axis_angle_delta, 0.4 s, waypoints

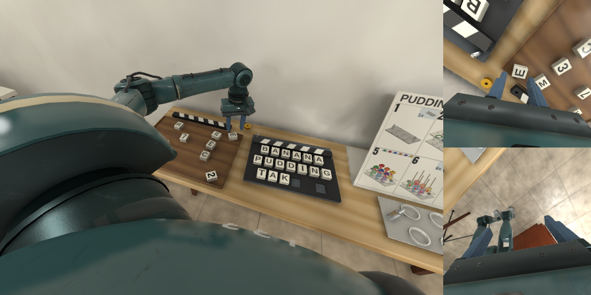R 307 -300 246, 0 1 -100, 0 -100 -1, 110. L 494 387 61, -1 1 -100, -81 58 2, 42. Base. Head 45 47. Camera 86 56 509, 48 48 -74, 70 -71 0

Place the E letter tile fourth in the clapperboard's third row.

right position: 0.0 -0.1 0.0; rotation: -0.95 0.22 -0.22 0.3
left position: 0.0 0.6 -1.2; rotation: 0.35 -0.20 -0.92 0.4
base: 0.0 0.0 0.0
